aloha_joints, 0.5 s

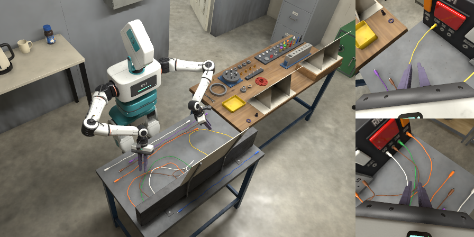R joints 99 47 -114 115 -118 80 -49, 497 -268 93, 36 -27 -89, -81 -56 -16, 19. L joints 100 43 -116 110 -115 88 -54, 494 306 95, 27 44 -86, 83 -56 -2, 19. Torso joints 384. Base. Camera 1400 -822 1716, -50 45 -74, 63 77 4
[1.747, 0.753, -2.026, 1.918, -2.007, 1.533, -0.950, 0.15, 1.736, 0.814, -1.990, 2.005, -2.053, 1.389, -0.855, 0.15, 0.384, 0.000, 0.000, 0.000]

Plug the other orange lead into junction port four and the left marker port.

[1.670, 0.651, -1.970, 1.926, -1.868, 1.695, -0.510, 0.15, 1.758, 0.993, -2.067, 1.998, -2.003, 1.525, -0.750, 0.15, 0.380, 0.000, 0.000, 0.000]
